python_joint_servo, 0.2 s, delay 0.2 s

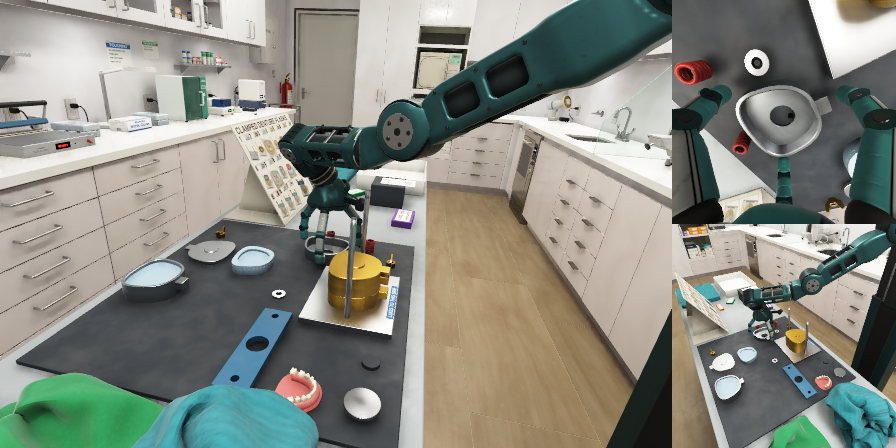R joints 23 51 33 -35 -104 -63, 524 -252 919, 0 1 -100, 80 60 0, 131, tips 0 -74 152, 64 37 152, -64 37 152. Torso joints 766. Base. Camera 275 485 1287, 27 -88 -38, -95 -32 5
arm.servo_j([0.398, 0.885, 0.583, -0.608, -1.819, -1.095])
arm.gripper.move(0.131)
arm.move_thumb(0.000, -0.074, 0.152)
arm.move_index(0.064, 0.037, 0.152)
arm.move_middle(-0.064, 0.037, 0.152)
torso.move(0.766)
base.move(0.000, 0.000, 0.000)

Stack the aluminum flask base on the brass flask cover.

arm.servo_j([0.398, 0.922, 0.450, -0.596, -1.738, -1.038])
arm.gripper.move(0.119)
arm.move_thumb(0.000, -0.069, 0.152)
arm.move_index(0.058, 0.033, 0.152)
arm.move_middle(-0.058, 0.033, 0.152)
